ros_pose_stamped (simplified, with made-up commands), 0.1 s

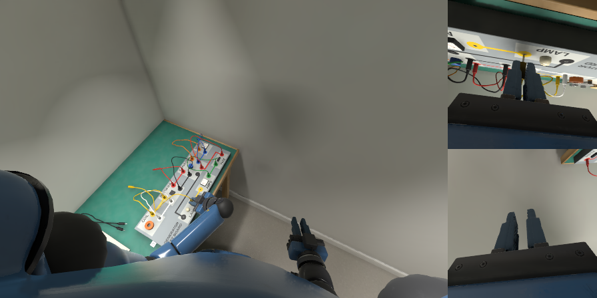R 283 -216 274, 87 0 -49, 0 100 0, 18. L 360 200 71, 23 70 -68, -95 31 0, 10. Base. Camera 101 11 919, 57 9 -82, 16 -99 0
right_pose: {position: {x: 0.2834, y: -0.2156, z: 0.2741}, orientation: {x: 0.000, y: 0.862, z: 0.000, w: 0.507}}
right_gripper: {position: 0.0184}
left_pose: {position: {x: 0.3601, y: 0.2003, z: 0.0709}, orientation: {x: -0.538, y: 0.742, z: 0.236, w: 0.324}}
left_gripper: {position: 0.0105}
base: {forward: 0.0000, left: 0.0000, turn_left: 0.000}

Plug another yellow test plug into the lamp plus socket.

right_pose: {position: {x: 0.2836, y: -0.2156, z: 0.2740}, orientation: {x: 0.000, y: 0.862, z: 0.000, w: 0.507}}
left_pose: {position: {x: 0.3591, y: 0.2001, z: 0.0657}, orientation: {x: -0.538, y: 0.742, z: 0.236, w: 0.324}}
left_gripper: {position: 0.0000}
base: {forward: 0.0002, left: 0.0000, turn_left: 0.000}
